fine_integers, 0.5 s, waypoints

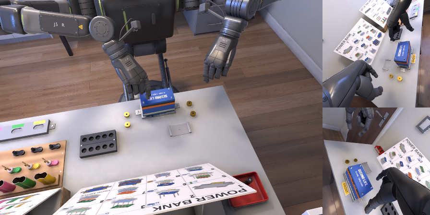R 436 -58 138, 0 0 -100, 84 55 0, 55, tips 15 -4 125, 15 89 125, 6 44 74, -10 40 67, -21 40 59. L 455 183 173, 0 0 -100, -74 67 0, 16, tips 15 -25 124, 15 -69 125, 6 -43 74, -10 -40 66, -21 -39 59. Base. Camera 899 -52 669, -57 8 -82, 19 98 -3
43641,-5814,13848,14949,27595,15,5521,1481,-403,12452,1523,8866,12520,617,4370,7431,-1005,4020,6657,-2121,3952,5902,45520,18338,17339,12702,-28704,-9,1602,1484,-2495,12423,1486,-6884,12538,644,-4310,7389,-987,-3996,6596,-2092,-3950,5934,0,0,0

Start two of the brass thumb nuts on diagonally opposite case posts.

43865,-12140,11725,6045,30849,8,2997,1518,1281,12440,1521,7050,12530,614,4312,7422,-1010,4023,6654,-2170,3946,5841,48694,13466,12267,6396,-30773,76,1608,1497,-2479,12422,1472,-6885,12534,640,-4338,7375,-991,-3995,6607,-2140,-3946,5867,3,-2,4
